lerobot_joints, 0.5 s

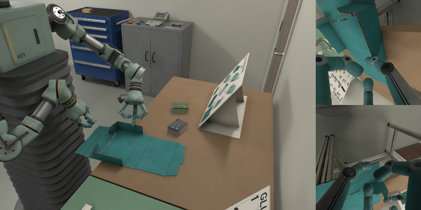R joints 27 15 -74 128 60 -118 72, 293 52 25, 25 33 -91, 55 73 41, 10, tips 0 0 146, 17 9 108, -17 10 109. L joints 34 38 -46 101 90 -72 -12, 498 103 58, 22 -63 -74, -24 70 -67, 9, tips 0 0 147, 16 -10 108, -16 -10 108. Torso joints 488. Base. Camera 926 -646 688, -32 79 -53, 92 38 1
{"right_j1.pos": 27.2, "right_j2.pos": 15.4, "right_j3.pos": -73.8, "right_j4.pos": 128.1, "right_j5.pos": 60.3, "right_j6.pos": -118.5, "right_j7.pos": 71.9, "right_grip.pos": 7, "right_thumb_x.pos": 0.0, "right_thumb_y.pos": 0.0, "right_thumb_z.pos": 146.3, "right_index_x.pos": 16.8, "right_index_y.pos": 9.4, "right_index_z.pos": 108.2, "right_middle_x.pos": -17.0, "right_middle_y.pos": 9.6, "right_middle_z.pos": 108.5, "left_j1.pos": 33.7, "left_j2.pos": 37.8, "left_j3.pos": -45.9, "left_j4.pos": 100.8, "left_j5.pos": 90.5, "left_j6.pos": -72.2, "left_j7.pos": -12.0, "left_grip.pos": 7, "left_thumb_x.pos": 0.0, "left_thumb_y.pos": -0.1, "left_thumb_z.pos": 146.5, "left_index_x.pos": 16.4, "left_index_y.pos": -9.6, "left_index_z.pos": 108.3, "left_middle_x.pos": -16.5, "left_middle_y.pos": -9.6, "left_middle_z.pos": 108.1, "t1.pos": 488.4, "forward.pos": 0.0, "left.pos": 0.0, "turn_left.pos": 0.0}

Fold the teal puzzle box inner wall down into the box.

{"right_j1.pos": 26.8, "right_j2.pos": 17.7, "right_j3.pos": -74.2, "right_j4.pos": 120.9, "right_j5.pos": 53.2, "right_j6.pos": -104.9, "right_j7.pos": 61.6, "right_grip.pos": 7, "right_thumb_x.pos": 0.0, "right_thumb_y.pos": -0.1, "right_thumb_z.pos": 146.3, "right_index_x.pos": 16.9, "right_index_y.pos": 9.4, "right_index_z.pos": 108.8, "right_middle_x.pos": -16.9, "right_middle_y.pos": 9.5, "right_middle_z.pos": 108.6, "left_j1.pos": 33.2, "left_j2.pos": 37.4, "left_j3.pos": -46.0, "left_j4.pos": 99.7, "left_j5.pos": 90.2, "left_j6.pos": -71.9, "left_j7.pos": -13.0, "left_grip.pos": 16, "left_thumb_x.pos": 0.0, "left_thumb_y.pos": 19.9, "left_thumb_z.pos": 154.3, "left_index_x.pos": 16.5, "left_index_y.pos": -9.7, "left_index_z.pos": 108.6, "left_middle_x.pos": -16.5, "left_middle_y.pos": -9.8, "left_middle_z.pos": 108.7, "t1.pos": 488.1, "forward.pos": 0.0, "left.pos": 0.0, "turn_left.pos": 0.0}
